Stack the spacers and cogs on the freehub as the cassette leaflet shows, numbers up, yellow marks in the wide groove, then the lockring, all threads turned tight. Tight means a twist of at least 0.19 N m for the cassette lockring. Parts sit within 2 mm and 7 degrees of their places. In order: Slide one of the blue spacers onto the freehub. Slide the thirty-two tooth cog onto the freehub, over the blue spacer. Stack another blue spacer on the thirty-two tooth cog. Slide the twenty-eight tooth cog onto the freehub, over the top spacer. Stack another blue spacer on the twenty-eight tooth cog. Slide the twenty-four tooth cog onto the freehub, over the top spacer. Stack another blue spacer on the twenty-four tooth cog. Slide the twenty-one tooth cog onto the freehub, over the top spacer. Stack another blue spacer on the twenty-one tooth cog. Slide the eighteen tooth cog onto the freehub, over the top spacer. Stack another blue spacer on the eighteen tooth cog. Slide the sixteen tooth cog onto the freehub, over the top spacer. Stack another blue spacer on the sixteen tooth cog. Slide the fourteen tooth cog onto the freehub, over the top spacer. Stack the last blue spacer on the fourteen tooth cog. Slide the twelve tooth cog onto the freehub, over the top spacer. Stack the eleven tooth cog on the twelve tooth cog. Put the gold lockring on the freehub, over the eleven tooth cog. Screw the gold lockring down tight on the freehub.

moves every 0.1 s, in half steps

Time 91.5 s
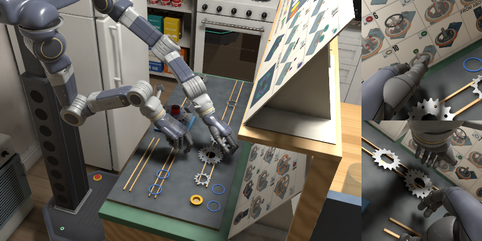C537 R505709495504600503594497465049t543530623i524596625m506590628r490539575l478538563e413695526 L540711488492596471409505541000t564404579i523419605m505416611r487421606l468432591e493664589

Rt521567455i502543477m498555482r493595533l482565537
Rt491556460i501523484m498537481r494596499l481578515
Rt486531477i500508492m499517487r497560477l486559490
Rt491512491i500502498m500505496l496519491
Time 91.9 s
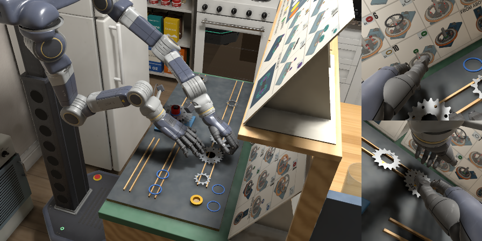C537 R505709495504600503594497465027t561600576i527639602m504646609r483640603l460612595e413695526 L540711488492596471409505541000t564404579i523419605m505416611r487421606l468432591e493664589

Rt498496506i501494505m500481511r500495504l499504496
Rt493488514i502486512m500424514r503446522l502483509
Rt484482518i502474518m501396478r506402499l512441505
Rt476481513m501418444r507407457l518423473
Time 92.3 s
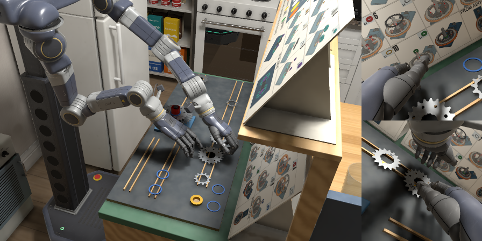C537 R505709495504600503594497465000t552592588i528626612m504576622r482590621l463595602e413695526 L540711488492596471409505541000t564404579i523419605m505416611r487421606l468432591e493664589

Rt480487508i501487508m501464442r509446441l515442454
Rt489493503i500493504r504487460l507479458
Rt497497500r499500484l503499484
Rl501501495
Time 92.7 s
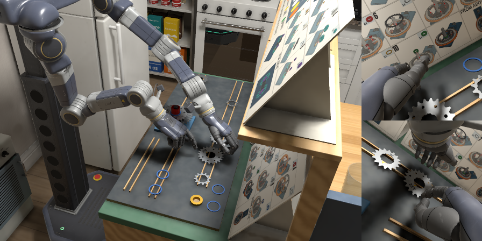C537 R505709495504600503594497465000t533579595i529611621m505540565r491537562l477537558e413695526 L540711488492596471409505541000t564404579i523419605m505416611r487421606l468432591e493664589

R500506502r499501496l501501497 L498504502
R498520502t500499500 L498518502
R498528502 L498526502
R498528500 L498526502
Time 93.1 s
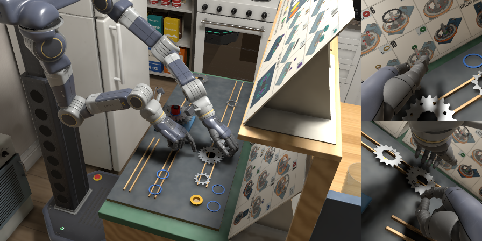C537 R505713495504600503594497465000t533578594i529610622m505540564r490538559l478538555e411695524 L540715489492596471409505541000t564404579i523419605m505416611r487421606l468432591e492665589

R498520502 L498520502
R498512502 L498512502
R502506502 L496504501
R506502501 L490502503
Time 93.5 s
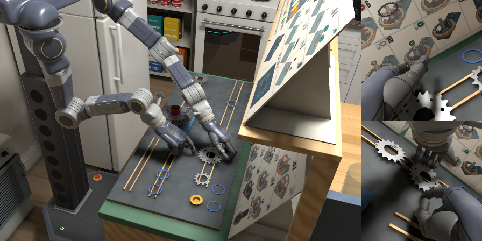C537 R505717495504600503594497465000t533578594i529610622m505540564r490538559l478538555e409695523 L539718488492596471409505541000t564404579i523419605m505416611r487421606l468432591e492666588

R508500501 L487500504e503498504
R508498501 L487500504
R508498501 L490502503
R506500501 L490502501
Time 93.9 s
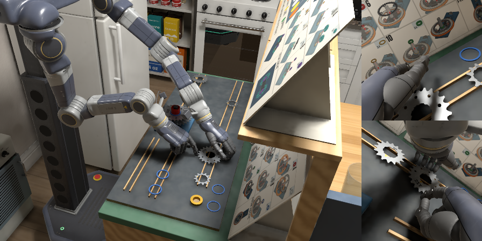C537 R507717495504600503594497465000t533578594i528608622m505540564r490538559l478538555e412695525 L537718489493595471409505541000t564404579i523419605m505415611r487421606l468432591e492666590

L492500501
R502498500i501502499 Lr499501500
R500494500 L494496499m501503500r499502500
R500488500i501504498 L494490499m501504500
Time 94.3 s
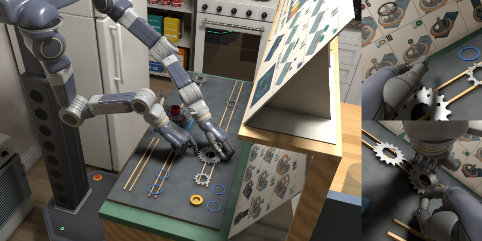C537 R508716495504600503594497465000t533578594i528605623m505540564r490538559l478538555e412695525 L537718489492596471409505541000t564404579i523419605m505414611r486421606l468432591e492666590

R500484502 L496484501
R500480502500500500500i501507497 L496480501m500504499
R498482502 L496482501m500504499r501502500
Ri501510496
